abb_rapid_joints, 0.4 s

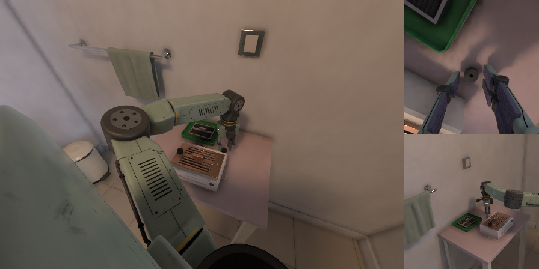R joints -81 105 97 102 76 81 -68, 663 256 35, 0 0 -100, 76 -65 0, 40. Torso joints 581. Base. Camera 221 51 556, 58 45 -68, 62 -79 0
MoveAbsJ [-81.1,105.4,96.6,101.9,75.9,80.6,-67.9], vmax, fine, tool0;
g_MoveTo 40.0;
Set_torso [581.3];
Set_base [0.0,0.0,0.0];

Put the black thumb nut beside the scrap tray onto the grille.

MoveAbsJ [-81.1,104.8,97.6,102.5,77.3,79.4,-68.5], vmax, fine, tool0;
